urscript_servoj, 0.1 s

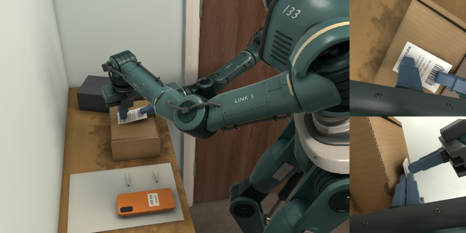R joints 1 39 -44 108 -58 -23 3, 467 -135 850, 91 37 -19, 19 4 98, 0. L joints 57 -10 -60 52 47 -79 -12, 531 -115 852, 11 -23 -97, -89 -46 1, 0. Torso joints 432. Base. Camera 322 872 1571, 4 -81 -59, -100 -5 0
servoj([0.0100, 0.6866, -0.7640, 1.8782, -1.0164, -0.3964, 0.0500]) # right
rq_move(254) # right
servoj([0.9934, -0.1711, -1.0504, 0.9036, 0.8128, -1.3766, -0.2015]) # left
rq_move(255) # left
set_torso([0.432])
set_base([0.000, 0.000, 0.0000])

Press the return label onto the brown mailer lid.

servoj([0.0101, 0.6862, -0.7631, 1.8762, -1.0173, -0.3941, 0.0520]) # right
servoj([0.9871, -0.1779, -1.0536, 0.8844, 0.8076, -1.3571, -0.2076]) # left
